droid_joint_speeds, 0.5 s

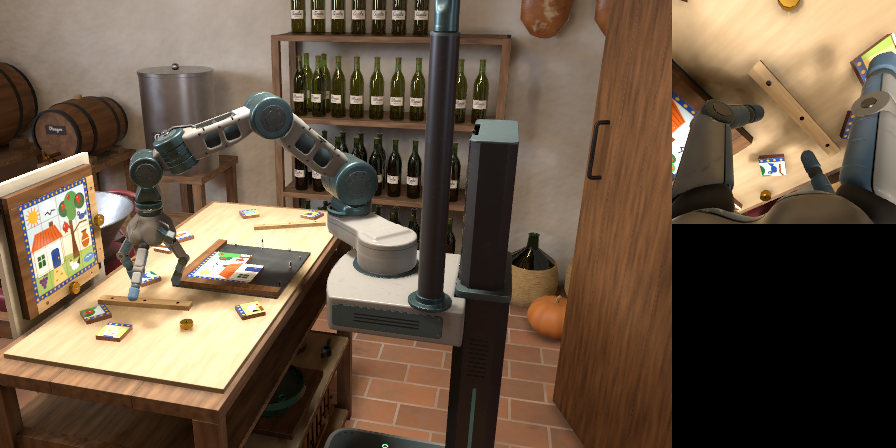R joints 44 -82 42 75 8 62 21, 576 156 898, 6 -4 -100, 98 17 5, 77, tips 0 -48 158, 124 0 138, 0 48 157, -124 0 138. Torso joints 571. Base. Camera -165 1301 1510, 24 -90 -35, -97 -26 0

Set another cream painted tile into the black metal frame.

[-1.12, 1.21, 0.61, -1.09, 0.13, 0.65, 1.10, 0.52, 0.000, 0.000, 0.000, 0.000, 0.000, 0.000, 0.000, 0.000, 0.000, 0.000, 0.000, 0.000, 0.000, 0.000, 0.000, 0.000]
